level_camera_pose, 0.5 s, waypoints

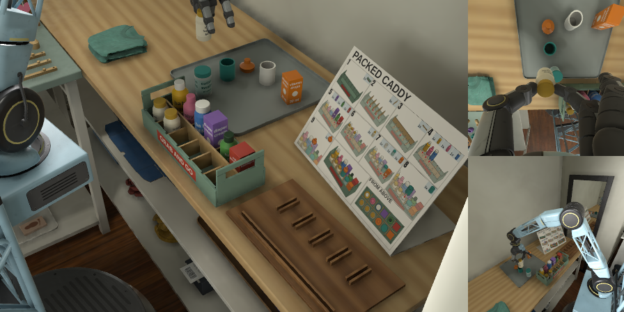R -89 732 1432, 3 100 -1, 51 -2 -86, 26, tips 0 -27 175, 30 105 172, 0 23 177, -30 105 172. Base. Camera 1778, 0 67 75, 100 0 0
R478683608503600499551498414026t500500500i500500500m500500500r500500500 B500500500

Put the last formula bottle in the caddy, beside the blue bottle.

R473681572501600498524497403012t500523490i500493503m500465484r500494503
